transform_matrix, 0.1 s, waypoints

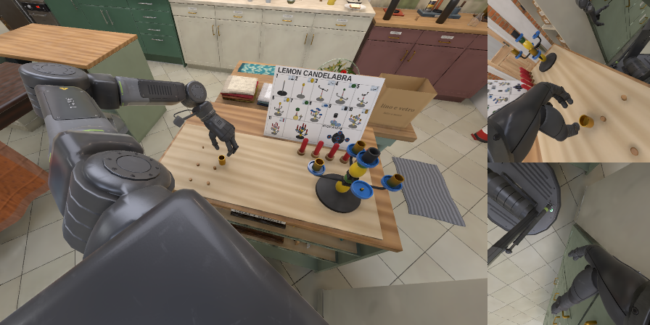R 38 -295 735, -86 -17 -48, 50 -10 -86, 96, tips 15 -12 123, 24 105 124, 6 106 125, -10 40 66, -21 39 60. L 315 425 926, 0 0 -100, -27 96 0, 40, tips 15 -19 124, 23 -74 125, 6 -74 125, -10 -40 66, -21 -39 59. Base. Head 44 53. Camera 42 54 1453, 43 41 -80, 69 -72 0
right matrix: -0.101 0.504 -0.858 0.038 0.981 -0.095 -0.171 -0.295 -0.168 -0.859 -0.485 0.735; gripper: 0.096; thumb: 0.015 -0.012 0.123; index: 0.024 0.105 0.124; middle: 0.006 0.106 0.125; ring: -0.010 0.040 0.066; little: -0.021 0.039 0.060
left matrix: -0.964 -0.266 0.001 0.315 -0.266 0.964 -0.003 0.425 0.000 -0.003 -1.000 0.926; gripper: 0.040; thumb: 0.015 -0.019 0.124; index: 0.023 -0.074 0.125; middle: 0.006 -0.074 0.125; ring: -0.010 -0.040 0.066; little: -0.021 -0.039 0.059
base: 0.000 0.000 0.000
head: 0.767 0.928

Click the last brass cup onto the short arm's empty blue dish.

right matrix: -0.103 0.504 -0.858 0.038 0.980 -0.095 -0.173 -0.295 -0.169 -0.858 -0.484 0.735; index: 0.023 0.106 0.124; little: -0.022 0.039 0.061
left matrix: -0.964 -0.266 -0.001 0.307 -0.266 0.964 0.001 0.436 0.001 0.001 -1.000 0.908; ring: -0.010 -0.041 0.066
head: 0.753 0.923
